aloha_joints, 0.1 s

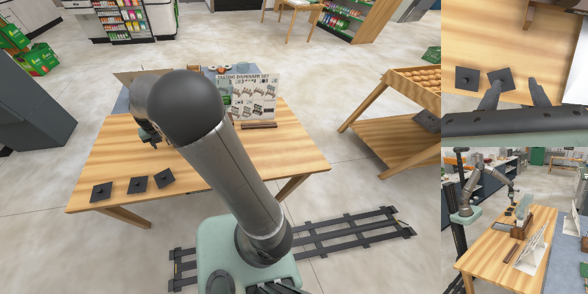R joints -53 27 -17 100 7 47 19, 461 338 209, 12 4 -99, 25 -97 -1, 48. Torso joints 587. Base. Camera 6 138 740, 59 -10 -80, -16 -99 0
[-0.931, 0.470, -0.304, 1.749, 0.124, 0.827, 0.333, 0.44, 0.587, 0.000, 0.000, 0.000]

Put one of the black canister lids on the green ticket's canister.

[-0.962, 0.500, -0.267, 1.831, 0.126, 0.699, 0.328, 0.44, 0.587, 0.000, 0.000, 0.000]
